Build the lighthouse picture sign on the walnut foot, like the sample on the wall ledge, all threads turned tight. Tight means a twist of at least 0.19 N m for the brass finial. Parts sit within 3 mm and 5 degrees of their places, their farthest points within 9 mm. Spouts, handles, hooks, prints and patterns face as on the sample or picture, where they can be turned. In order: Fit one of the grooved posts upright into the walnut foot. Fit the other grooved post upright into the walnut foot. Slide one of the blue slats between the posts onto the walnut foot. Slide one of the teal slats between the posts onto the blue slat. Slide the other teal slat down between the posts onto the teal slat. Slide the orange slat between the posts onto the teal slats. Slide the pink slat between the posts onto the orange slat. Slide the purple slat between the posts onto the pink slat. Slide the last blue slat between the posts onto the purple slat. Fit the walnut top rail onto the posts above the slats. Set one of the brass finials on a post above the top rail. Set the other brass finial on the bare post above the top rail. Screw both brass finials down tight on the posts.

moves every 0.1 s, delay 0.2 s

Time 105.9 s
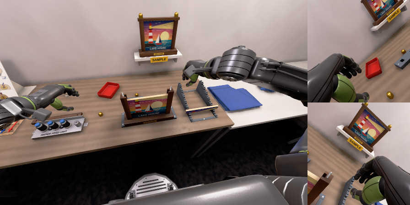C548 R543575351493596529480471594020t515530625i521565626m504564625r487565622l473567609e623551289 L414585330503590543494543410048t514485624i520422626m504421625r488421622l472419609e369556223

R536533504502501500500
R531538503
R528542502
R525543502
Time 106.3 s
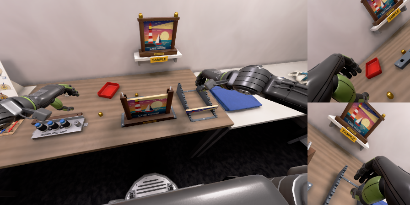C548 R561587353493594532482467593020t515530624i521565626m504564625r487565622l473567609e632556271 L413585330503590543494543410048t514485624i520422626m504421625r488421622l472419609e369556223

R524543502
R523543502
R520539502
R516534501
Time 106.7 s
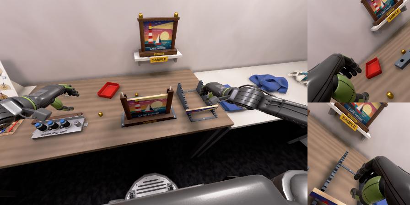C548 R573606355493594532483467593020t515530625i521565626m504564625r487565622l473567609e634557263 L413585330503590543494543410048t514485624i520422626m504421625r488421622l472419609e369556223

R509526500
R502518500
R499508500
hold
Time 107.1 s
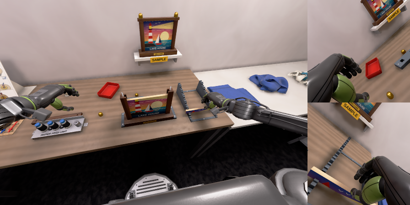C548 R580622355493594532483467593020t515530625i521565626m504564625r487565622l473567609e634558262 L413585330503590543494543410048t514485624i520422626m504421625r488421622l472419609e369556223

R500499499
hold
R500500499
R500506499
R500513500t500505500i500494500m500495500r500495500l500495500
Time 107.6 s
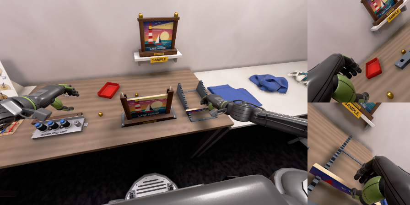C548 R580624355493594533483467593020t515530625i521565626m504564625r487565622l473567609e634558263 L413585330503590543494543410048t514485624i520422626m504421625r488421622l472419609e369556223

R500516500501500500500
R499514500t500505500i500493500m500495500r500495500l500494500
R500508499t500505500i500495500m500495500r500495500l500494500
Rt500500499i500499499m500495500r500495500l500494500
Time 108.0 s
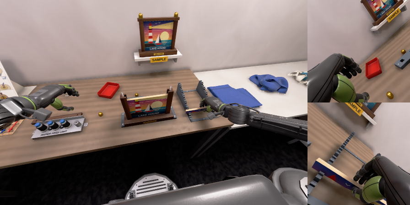C548 R579630355493594533483466593012t515533625i521560626m504560625r487561622l472563609e634559265 L413585330503590543494543410048t514485624i520422626m504421625r488421622l472419609e369556223

Rt500503499i500496499m500499500r500495500l500494500
Rt501509497i500494498m500499499r501498499
Rt501516495i499492497m500498498r501498499
R500498500t501517494i499492497r501497499
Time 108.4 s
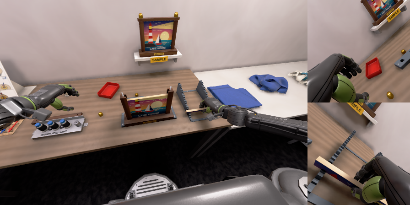C548 R580631355493594533483466592010t515533625i521557626m504558626r487557622l472555610e633560266 L413585330503590543494543410048t514485624i520422626m504421625r488421622l472419609e369556223

R500493500t501516495m501497498r500498499l500498499
R499487499
R500481499i500491497r500497499
R500478499r500498499
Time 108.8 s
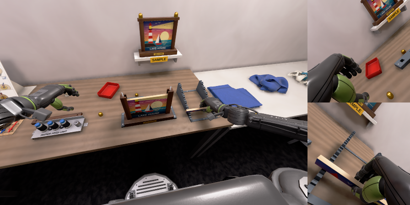C548 R579629355493594533483466593007t515535624i521557626m504558625r487557622l472553609e633559266 L413585330503590543494543410048t514485624i520422626m504421625r488421622l472419609e369556223

R500480499
R500484500
R500491500
hold
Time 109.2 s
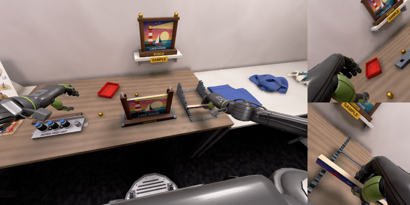C548 R579621355493594533483466592007t516535624i521557626m505557625r487557621l472553609e634558263 L413585330503590543494543410048t514485624i520422626m504421625r488421622l472419609e369556223

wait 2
R500499499
R499499499
hold
R499499499
hold
